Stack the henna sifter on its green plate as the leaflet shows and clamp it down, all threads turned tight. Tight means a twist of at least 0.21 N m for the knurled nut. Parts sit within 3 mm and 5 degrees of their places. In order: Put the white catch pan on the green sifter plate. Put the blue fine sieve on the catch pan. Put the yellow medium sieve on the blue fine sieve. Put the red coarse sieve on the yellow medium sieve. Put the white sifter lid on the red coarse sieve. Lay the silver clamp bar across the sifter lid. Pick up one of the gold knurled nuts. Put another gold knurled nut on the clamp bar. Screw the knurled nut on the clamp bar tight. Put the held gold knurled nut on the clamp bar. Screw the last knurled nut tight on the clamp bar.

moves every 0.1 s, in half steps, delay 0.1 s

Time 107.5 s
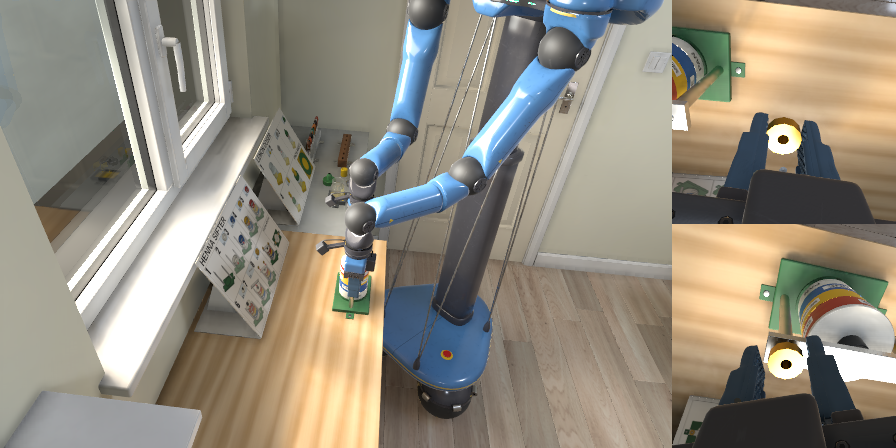C537 R521730527500600500546500411036e557676599 L517727470500600499481499402027e586661510

R500498500500430500500
R500500500500466500500
R500500500500488500500
hold
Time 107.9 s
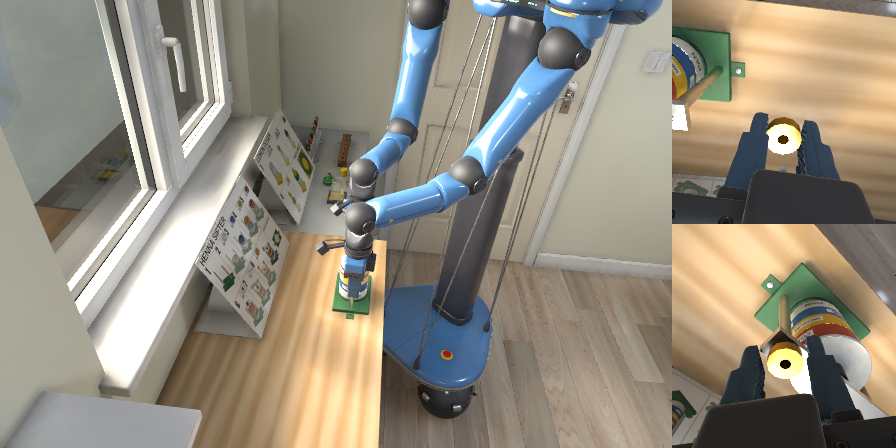C537 R521730527499600500574501432036e557676599 L517727470500600499481499402027e586661510

hold
hold
hold
hold
R500500502500546500492
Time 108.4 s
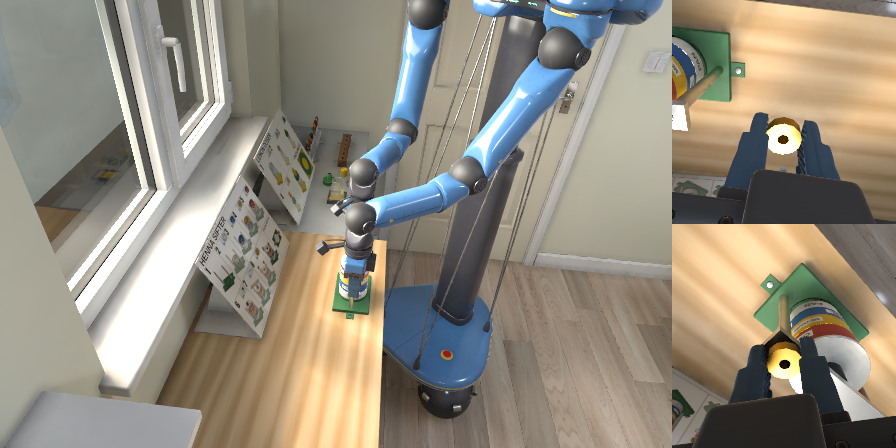C537 R521730527500600500574500432026e557676599 L517727470500600499481499402027e586661510

R500500502500590500500
R500500502500606500500
R500500502500608500500
R500500502500608500500
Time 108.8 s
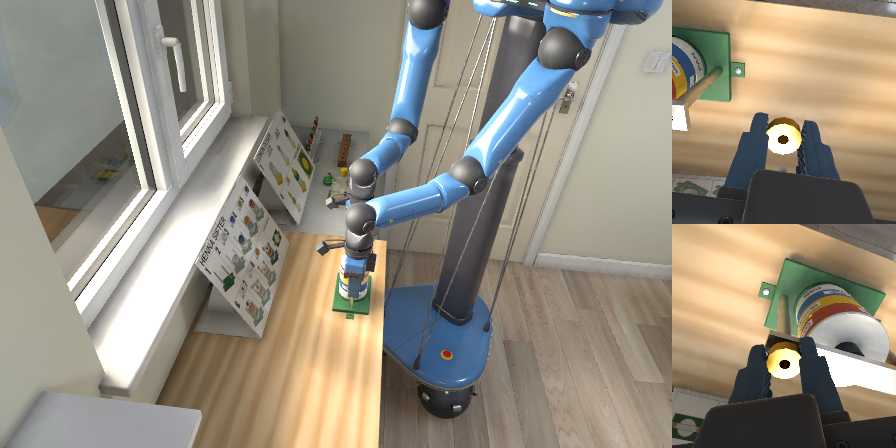C537 R521730527500600500529500404026e557676599 L517727470500600499481499402027e586661510

R500500502500608500500
R500500502500608500500
R500500502500608500500
R500500504500606500500
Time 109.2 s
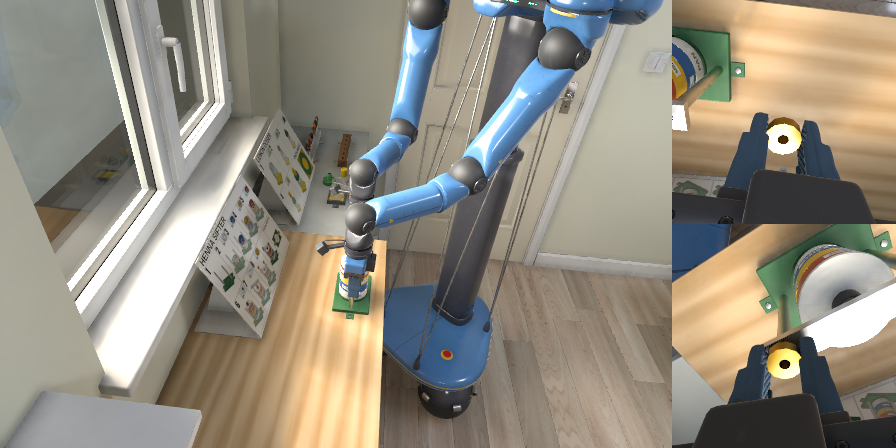C537 R521730527500600500441500419026e556676599 L517727470500600499481499402027e586661510

R500500504500608500500
R500500504500608500500
R500500504500608500500
R500500504500608500500
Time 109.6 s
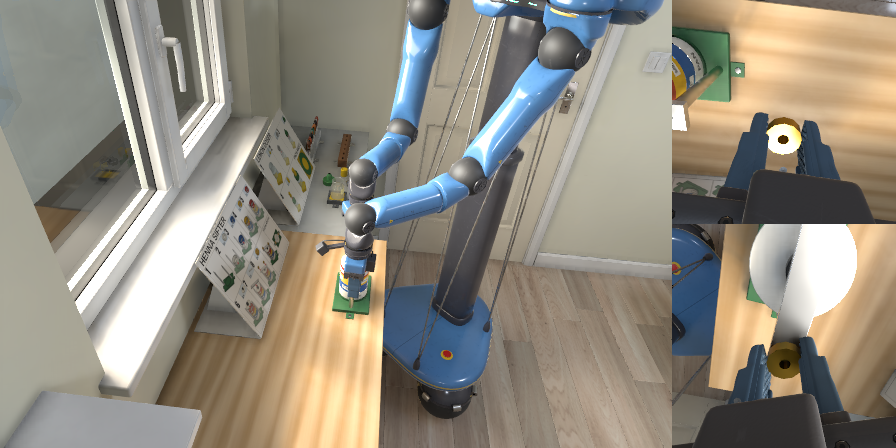C537 R521730527500600500401500488026e556676599 L517727470500600499481499402027e586661510

R500500504500608500500
R502500504500608500500
R502500504500608500500
R502500504502606500500
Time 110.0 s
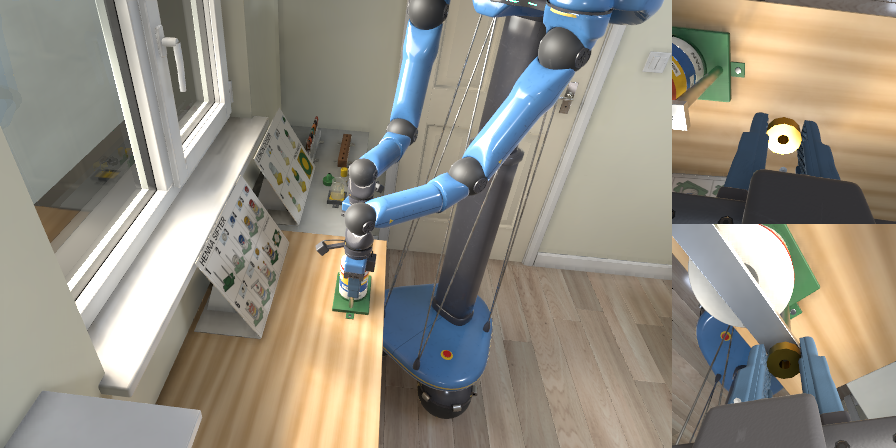C537 R521730527500600500423500564026e556676599 L517727470500600499481499402027e586661510

R502500504500606500500
R502500504500608500500
R502500504500608500500
R502500502500608500500
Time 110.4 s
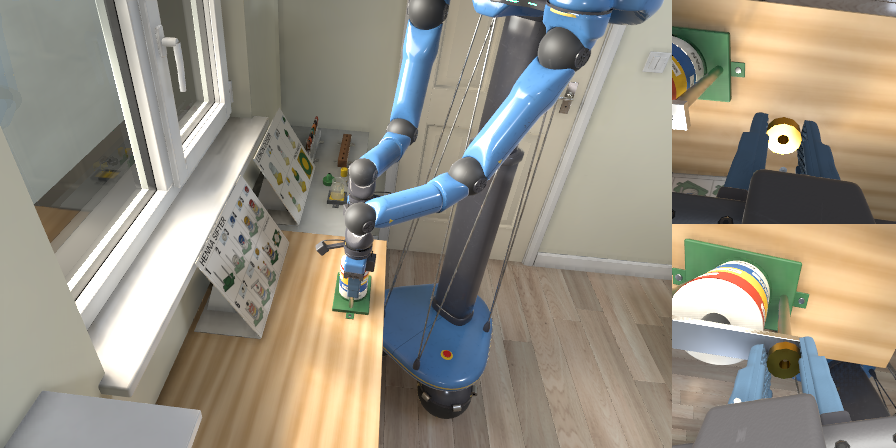C537 R521730527500600500494500600026e557676599 L517727470500600499481499402027e586661510

R502500502500608498500
R502500502500608498500
R502500502500608500500
R502500502500608500500
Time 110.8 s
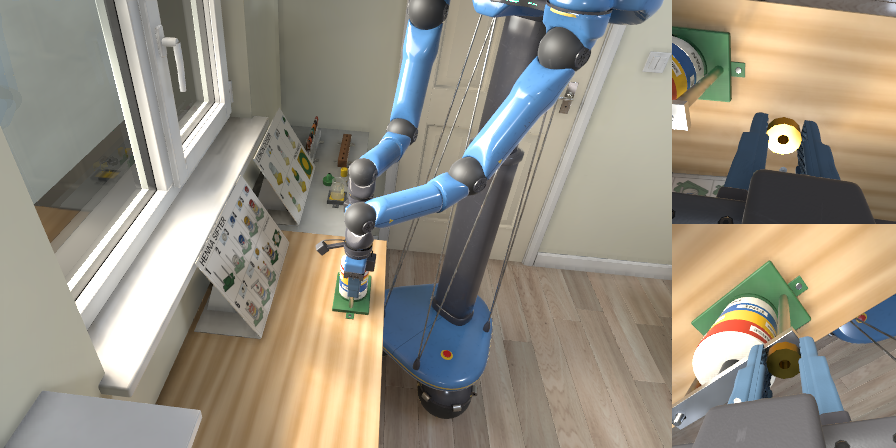C537 R521730527500600499561500579026e557676599 L517727470500600499481499402027e586661510

R502500502500608500500
R502500502500608500500
R502500502500600500510
R500500502500570500500
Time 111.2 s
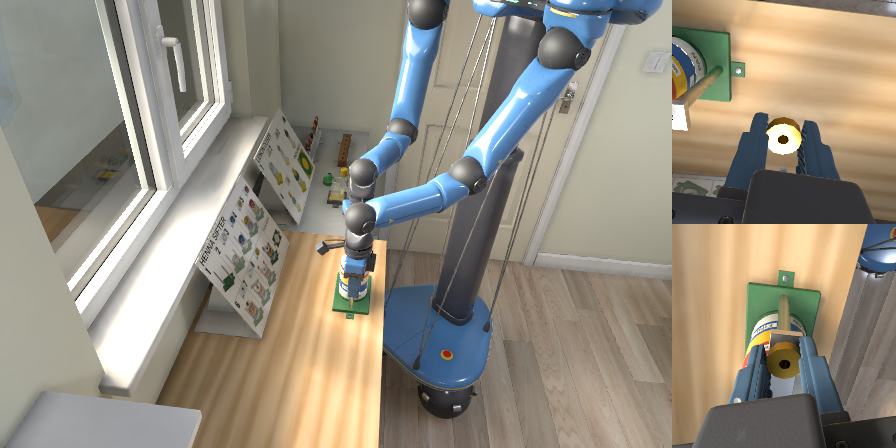C537 R521730527500600500600500509026e557677599 L517727470500600499481499402027e586661510

R500500502500536500500
R500500502500514500500
hold
hold
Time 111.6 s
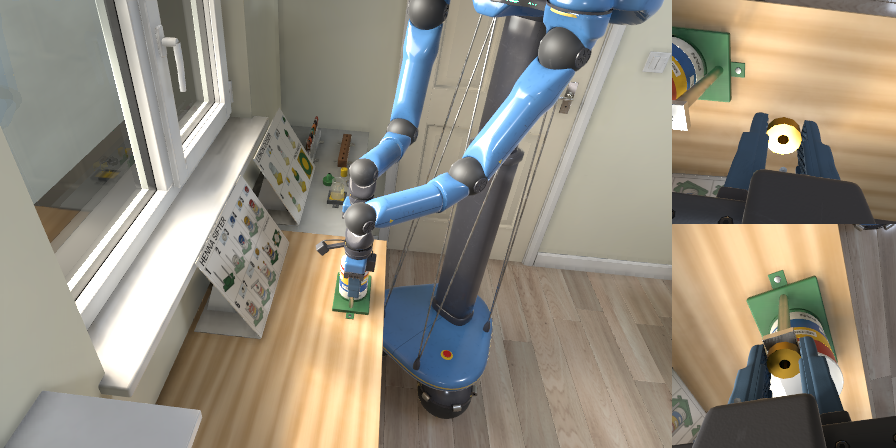C537 R521730527500600500597500475027e557677599 L517727470500600499481499402027e586661510

hold
hold
hold
R502498498500456500500
